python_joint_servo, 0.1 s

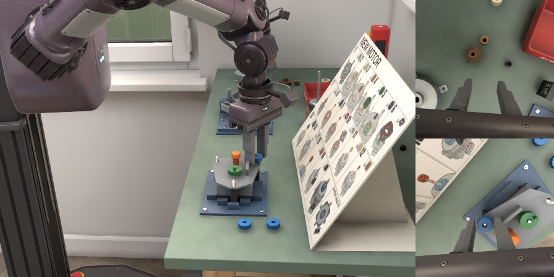R joints -47 141 42 111 -61 23 20, 462 -222 68, 0 -1 -100, -71 -70 0, 29. L joints 115 55 -121 96 -67 -1 -38, 567 331 58, 29 6 -96, 22 -98 1, 40. Torso joints 631. Base. Camera 363 -1192 571, 0 90 -43, 100 -2 -4
right.servo_j([-0.823, 2.464, 0.724, 1.943, -1.072, 0.402, 0.344])
right.gripper.move(0.029)
left.servo_j([2.012, 0.968, -2.114, 1.680, -1.177, -0.010, -0.664])
left.gripper.move(0.040)
torso.move(0.631)
base.move(0.000, 0.000, 0.000)

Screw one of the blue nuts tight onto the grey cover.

right.servo_j([-0.821, 2.463, 0.722, 1.947, -1.070, 0.399, -0.151])
